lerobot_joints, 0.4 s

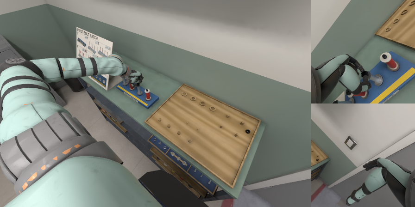R joints 104 99 -51 105 140 -117 75, 405 -351 508, 0 0 -100, 100 0 0, 81, tips 13 -10 103, 18 89 104, 3 90 105. L joints 1 92 -16 103 83 -41 33, 427 498 95, -2 0 -100, -100 -1 2, 5, tips 14 -26 90, 15 -51 91, 6 -36 57. Torso joints 279. Base. Head 40 47. Camera 97 51 582, 45 44 -77, 64 -76 -6
{"right_j1.pos": 103.7, "right_j2.pos": 99.0, "right_j3.pos": -51.3, "right_j4.pos": 105.4, "right_j5.pos": 139.6, "right_j6.pos": -117.0, "right_j7.pos": 74.6, "right_grip.pos": 100, "right_thumb_x.pos": 12.6, "right_thumb_y.pos": -10.4, "right_thumb_z.pos": 103.3, "right_index_x.pos": 17.8, "right_index_y.pos": 89.0, "right_index_z.pos": 104.3, "right_middle_x.pos": 3.4, "right_middle_y.pos": 89.6, "right_middle_z.pos": 105.3, "left_j1.pos": 0.7, "left_j2.pos": 91.5, "left_j3.pos": -16.0, "left_j4.pos": 102.5, "left_j5.pos": 83.5, "left_j6.pos": -41.3, "left_j7.pos": 33.3, "left_grip.pos": 7, "left_thumb_x.pos": 14.5, "left_thumb_y.pos": -25.7, "left_thumb_z.pos": 90.4, "left_index_x.pos": 15.0, "left_index_y.pos": -51.1, "left_index_z.pos": 91.4, "left_middle_x.pos": 5.7, "left_middle_y.pos": -36.2, "left_middle_z.pos": 57.1, "t1.pos": 279.1, "forward.pos": 0.0, "left.pos": 0.0, "turn_left.pos": 0.0, "pan.pos": 40.2, "tilt.pos": 46.9}

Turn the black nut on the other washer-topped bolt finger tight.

{"right_j1.pos": 103.8, "right_j2.pos": 98.9, "right_j3.pos": -51.3, "right_j4.pos": 105.2, "right_j5.pos": 139.7, "right_j6.pos": -117.1, "right_j7.pos": 74.6, "right_grip.pos": 100, "right_thumb_x.pos": 12.6, "right_thumb_y.pos": -10.3, "right_thumb_z.pos": 103.3, "right_index_x.pos": 17.8, "right_index_y.pos": 89.0, "right_index_z.pos": 104.3, "right_middle_x.pos": 3.4, "right_middle_y.pos": 89.6, "right_middle_z.pos": 105.3, "left_j1.pos": 9.6, "left_j2.pos": 78.5, "left_j3.pos": -9.9, "left_j4.pos": 82.4, "left_j5.pos": 129.1, "left_j6.pos": -70.6, "left_j7.pos": -37.7, "left_grip.pos": 0, "left_thumb_x.pos": 14.7, "left_thumb_y.pos": -32.0, "left_thumb_z.pos": 88.1, "left_index_x.pos": 16.0, "left_index_y.pos": -44.9, "left_index_z.pos": 88.9, "left_middle_x.pos": 5.7, "left_middle_y.pos": -36.2, "left_middle_z.pos": 54.4, "t1.pos": 278.6, "forward.pos": 0.0, "left.pos": -0.2, "turn_left.pos": 0.0, "pan.pos": 40.2, "tilt.pos": 46.9}
